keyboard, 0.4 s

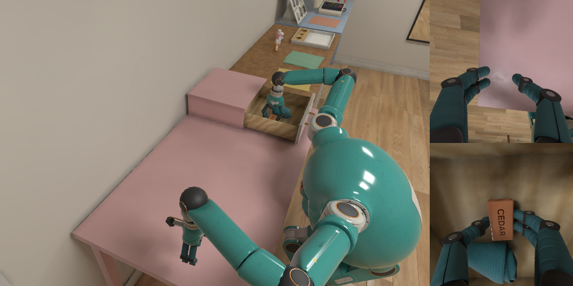R 329 909 1319, 1 100 0, -91 1 41, 34, tips 0 -26 145, 12 25 146, -12 25 146. L -41 832 494, -1 100 1, 33 0 94, 38, tips 0 28 146, 12 -27 147, -12 -27 146. Base. Camera 949, 2 64 77, 100 -2 0

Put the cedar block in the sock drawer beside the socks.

R> f5 x15
